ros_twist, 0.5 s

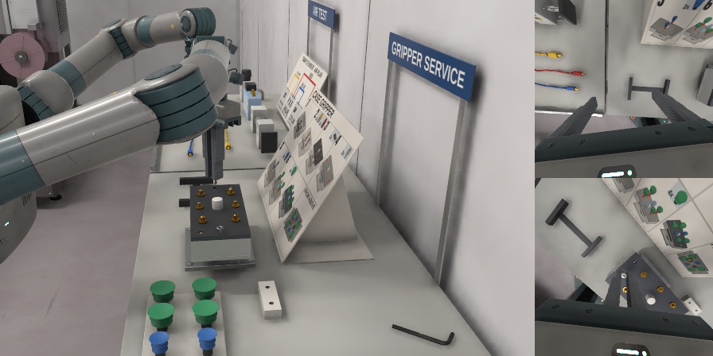R 512 121 133, 0 0 -100, 69 -73 0, 12. L 467 400 162, -1 0 -100, 30 -95 0, 127. Base. Camera 570 -1010 584, 5 92 -38, 100 -5 1

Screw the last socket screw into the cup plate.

right_twist: {linear: {x: 0.004, y: 0.001, z: -0.015}, angular: {x: 0.00, y: 0.00, z: -0.02}}
right_gripper: {position: 0.000}
left_twist: {linear: {x: 0.000, y: 0.000, z: 0.000}, angular: {x: 0.00, y: 0.00, z: 0.00}}
left_gripper: {position: 0.127}
cmd_vel: {linear: {x: 0.000, y: 0.000}, angular: {z: 0.000}}
